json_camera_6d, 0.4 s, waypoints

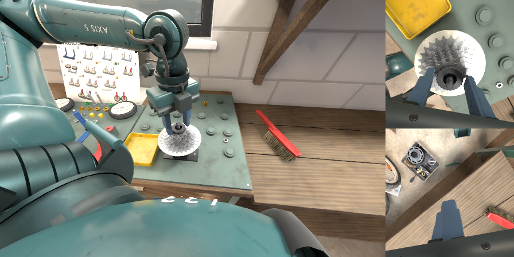R 406 105 174, 0 71 71, -84 -39 38, 0. L -41 -8 361, 0 71 71, 78 -44 44, 47. Base. Head 33 45. Camera 391, 0 -71 -71
{"right": {"position": [0.406, 0.105, 0.174], "rotation": [-0.545, 0.593, -0.592, -0.838, -0.386, 0.385], "gripper": 0.000}, "left": {"position": [-0.041, -0.008, 0.361], "rotation": [-0.620, -0.556, 0.554, 0.785, -0.439, 0.437], "gripper": 0.047}, "base": [0.000, 0.000, 0.000], "head": [0.580, 0.786]}

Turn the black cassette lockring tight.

{"right": {"position": [0.406, 0.105, 0.174], "rotation": [-0.545, 0.593, -0.592, -0.838, -0.387, 0.385], "gripper": 0.000}, "left": {"position": [-0.041, -0.008, 0.360], "rotation": [-0.767, -0.455, 0.452, 0.641, -0.542, 0.543], "gripper": 0.027}, "base": [0.000, 0.000, 0.000], "head": [0.577, 0.786]}
